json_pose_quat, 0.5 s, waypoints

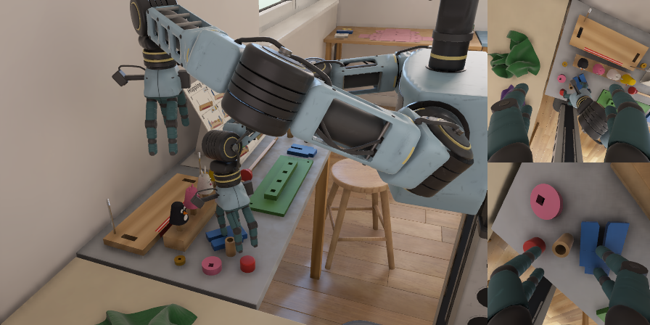R 427 142 37, -18 11 -98, 70 -68 -20, 77, tips 19 -47 131, 19 47 132, -19 47 131, -19 -47 131. L 531 213 314, 0 0 -100, 32 -95 0, 112, tips 19 66 131, 19 -66 131, -19 -66 131, -19 66 131. Base. Camera 124 830 631, 34 -82 -47, -93 -37 -3
{"right": {"position": [0.427, 0.142, 0.037], "rotation": [0.085, -0.915, -0.389, 0.062], "gripper": 0.077, "thumb": [0.019, -0.047, 0.131], "index": [0.019, 0.047, 0.132], "middle": [-0.019, 0.047, 0.131], "ring": [-0.019, -0.047, 0.131]}, "left": {"position": [0.531, 0.213, 0.314], "rotation": [0.000, 0.986, 0.164, -0.001], "gripper": 0.112, "thumb": [0.019, 0.066, 0.131], "index": [0.019, -0.066, 0.131], "middle": [-0.019, -0.066, 0.131], "ring": [-0.019, 0.066, 0.131]}, "base": [0.000, 0.000, 0.000]}

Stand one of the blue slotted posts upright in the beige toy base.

{"right": {"position": [0.407, 0.116, 0.036], "rotation": [0.089, -0.915, -0.387, 0.064], "gripper": 0.078, "index": [0.019, 0.048, 0.131], "middle": [-0.019, 0.048, 0.131], "ring": [-0.019, -0.047, 0.132]}}
